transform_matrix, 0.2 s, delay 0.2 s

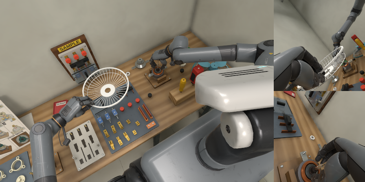R 572 -225 115, -1 0 -100, 82 57 -1, 30, tips 16 23 123, 26 70 124, 6 69 125, -13 40 66. L 490 209 230, 24 -64 -73, -25 68 -69, 0, tips 17 -42 123, 24 -54 124, 6 -51 124, -14 -43 57. Base. Camera 58 140 928, 47 -18 -87, -50 -86 -9
right matrix: -0.574 0.819 -0.010 0.572 0.819 0.574 -0.004 -0.225 0.003 -0.010 -1.000 0.115; gripper: 0.030; thumb: 0.016 0.023 0.123; index: 0.026 0.070 0.124; middle: 0.006 0.069 0.125; ring: -0.013 0.040 0.066
left matrix: -0.938 -0.248 0.240 0.490 -0.345 0.684 -0.643 0.209 -0.005 -0.686 -0.727 0.230; gripper: 0.000; thumb: 0.017 -0.042 0.123; index: 0.024 -0.054 0.124; middle: 0.006 -0.051 0.124; ring: -0.014 -0.043 0.057
base: 0.000 0.000 0.000

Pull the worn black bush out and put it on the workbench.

right matrix: -0.573 0.819 -0.007 0.573 0.819 0.573 -0.003 -0.225 0.001 -0.008 -1.000 0.095; gripper: 0.019; thumb: 0.016 0.027 0.123; index: 0.025 0.064 0.124; middle: 0.006 0.062 0.125
left matrix: -0.939 -0.247 0.241 0.490 -0.345 0.682 -0.645 0.209 -0.005 -0.689 -0.725 0.230; gripper: 0.001; thumb: 0.027 -0.088 0.091; index: 0.021 -0.022 0.102; middle: 0.006 -0.024 0.103
